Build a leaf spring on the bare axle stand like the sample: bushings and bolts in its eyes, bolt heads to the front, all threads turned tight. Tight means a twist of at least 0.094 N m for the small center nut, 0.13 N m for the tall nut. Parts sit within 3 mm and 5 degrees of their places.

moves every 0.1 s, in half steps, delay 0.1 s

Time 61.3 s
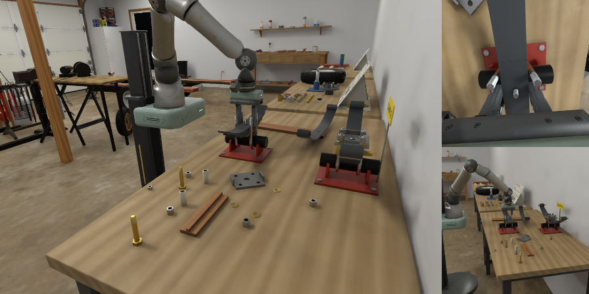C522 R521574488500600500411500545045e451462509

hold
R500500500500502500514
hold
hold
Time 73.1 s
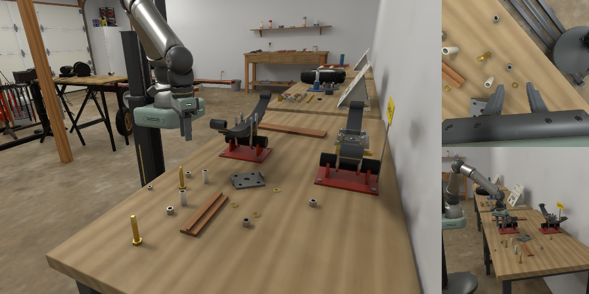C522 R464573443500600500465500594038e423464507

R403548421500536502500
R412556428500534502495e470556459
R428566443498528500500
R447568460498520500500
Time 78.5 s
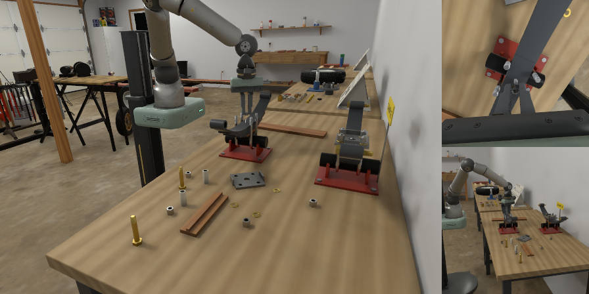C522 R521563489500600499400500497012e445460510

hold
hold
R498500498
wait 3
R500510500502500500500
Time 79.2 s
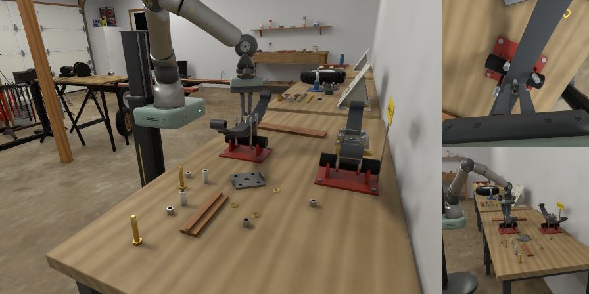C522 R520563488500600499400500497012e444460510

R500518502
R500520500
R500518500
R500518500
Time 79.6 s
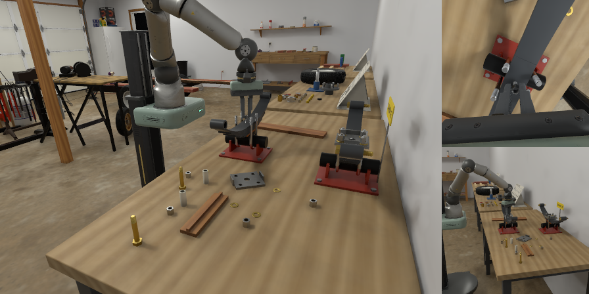C522 R520567488500600500400500497012e445462508

R500516502
R500510502
hold
hold
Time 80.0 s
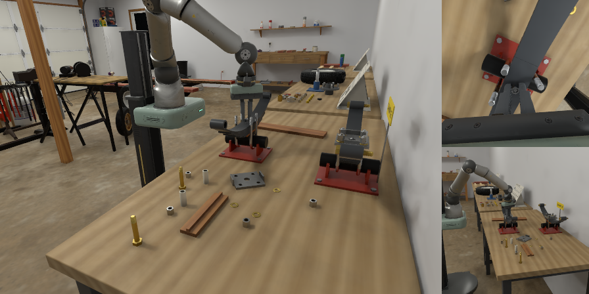C522 R520569488500600500400500497012e446463507

R500500500500546500500
R500502500500592500500
R500502500500608500500
R500502500500610500500
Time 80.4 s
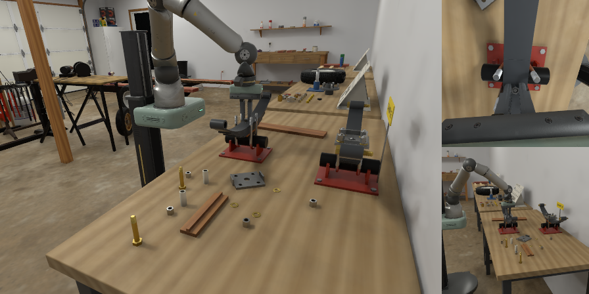C522 R520569488500600500413500550012e450459513

R500502500500608500500e524484526
R502502500500608500500
R502502500500610500500
R502502500500610500500
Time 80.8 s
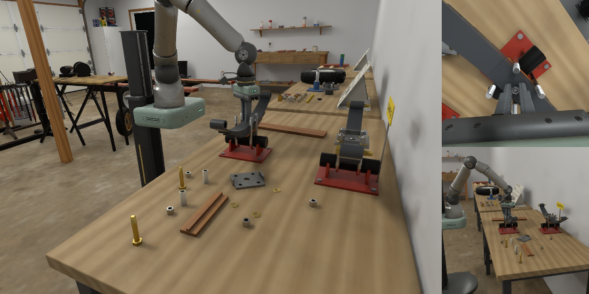C522 R520570488500600500468500595012e454456517

R502502500500610500500
R502502500500610500500
R502502500500610500500e519494521
R500502500500608500500
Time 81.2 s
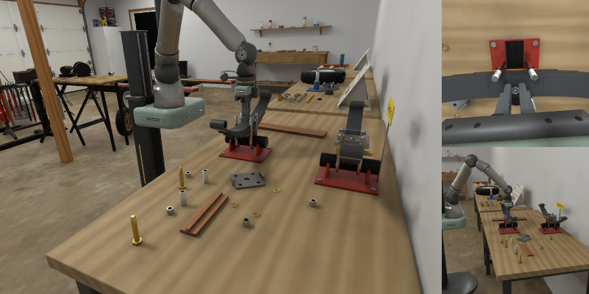C522 R520570489500600500558500581012e461453525

R500502498500608500500
R500502498500610500500
R500502498500610500500
R500502498500610500500
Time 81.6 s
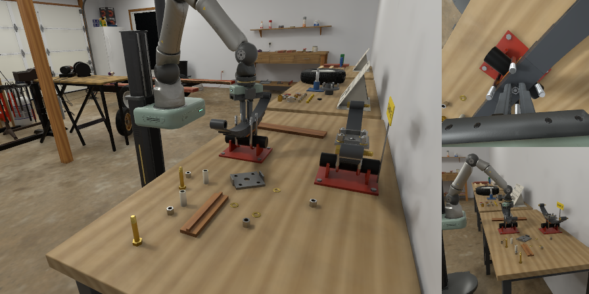C522 R520570489500600500597500522012e465452529

R500502498500610500500
R500502498500608500500e518498517
R500502498500610500500
R500502498500610500500
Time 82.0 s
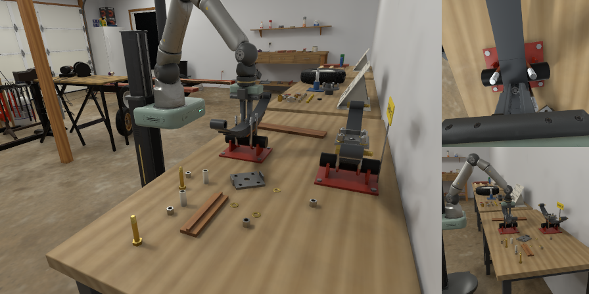C522 R521570489500600500576500434012e471451534

R500502500500610500500
R500502500500610500500
R500502500500608502500
R500502500500600502511e518502515
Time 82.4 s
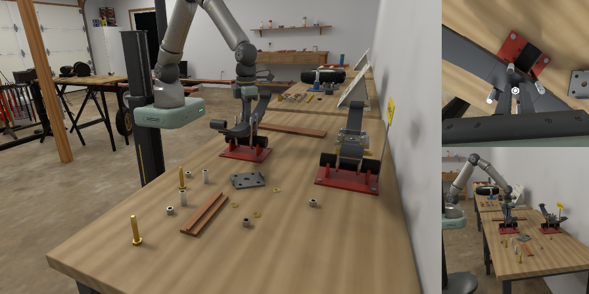C522 R521570488500600500512500401012e474451538

R500502500500564500500
hold
hold
R500500500500492500500
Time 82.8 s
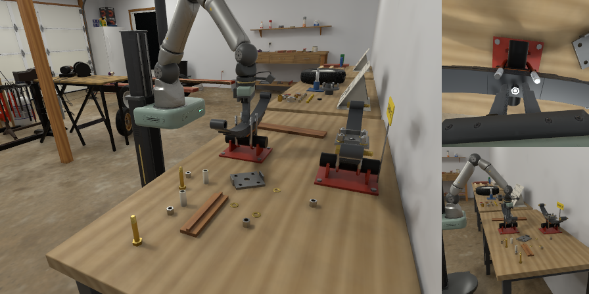C522 R521570488500600500474500403023e477452540

R500500500500456500500
R500500500500416500500
R500500500500396500500
R500500500500394500500
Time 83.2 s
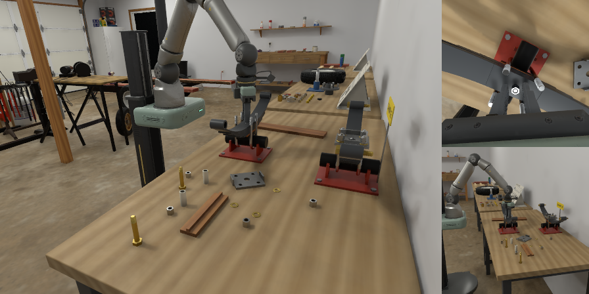C522 R521570488500600500527500404023e474451538

R500500500500394500500
R500500500500394500500e477500476
R500500500500394500500
R498500500500394500500
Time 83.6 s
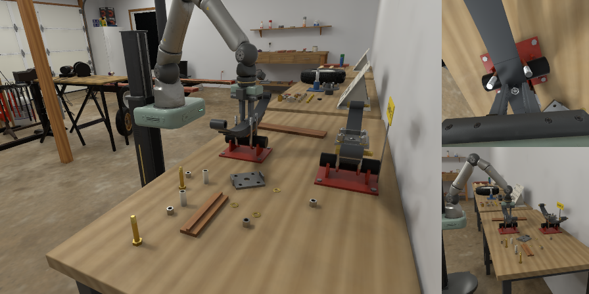C522 R520570488500600500588500453023e469451533

R500500500500396500500
R500500500500396500500
R500502500500394500500
R500502500500394500500e476506474
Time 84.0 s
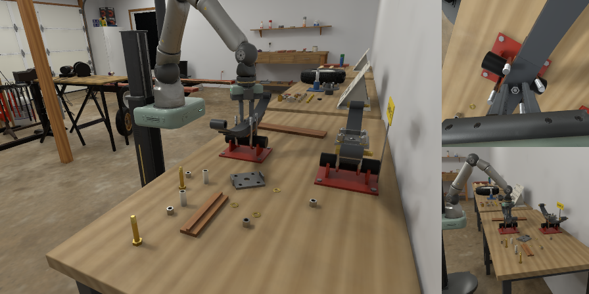C522 R520570488500600500595500531023e465452529

R500500500500394500500
R500498500500394500500
R502500500500396500500
R500502500500396500500
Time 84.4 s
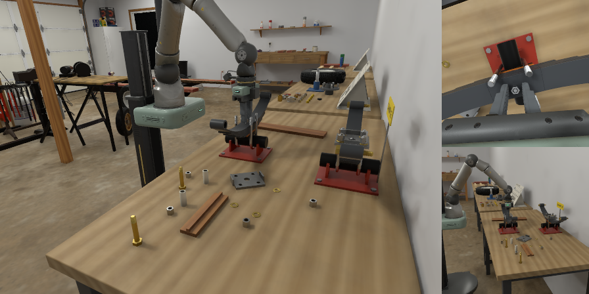C522 R521570488500600500544500590023e460453524

R498500500500394500500e474512470
R500500500500394500500
R500502498500394500500
R500500500500394500500
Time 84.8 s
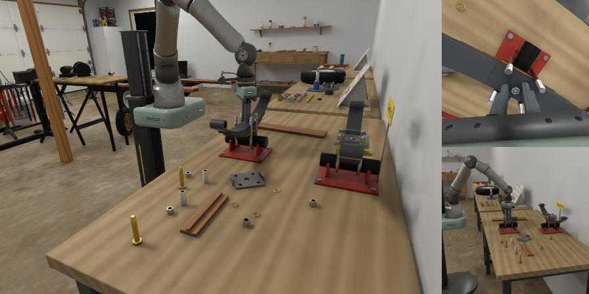C522 R521570488500600500465500594023e455456518

R500500502500396500500
R500500500500396500500e473522468
R500502500500394500500
R500500500500394500500
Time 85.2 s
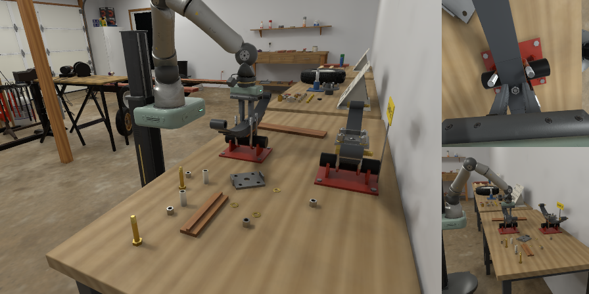C522 R520570488500600500408500540023e449460511

R500500500500394500500
R500500500500402500500
R500500500500440500500
R500500500500480500500
